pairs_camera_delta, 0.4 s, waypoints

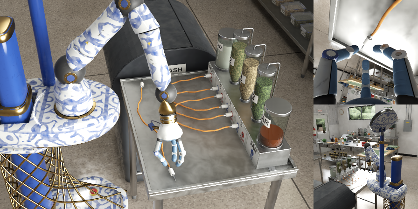R 55 201 1563, 9 96 28, 96 -16 23, 36, tips 0 -26 146, 23 13 147, -23 13 147. Base. Camera 1205, 2 -77 -63

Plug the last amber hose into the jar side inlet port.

position x=-3 y=+26 z=+26 rotation rx=-0.1 ry=-0.1 rz=-0.7 grip=-3 thumb thumb_x=+0 thumb_y=+3 thumb_z=+0 index index_x=-3 index_y=-2 index_z=+0 middle middle_x=+2 middle_y=-1 middle_z=+0 | base forward=+0 left=+0 turn_left=+0.0
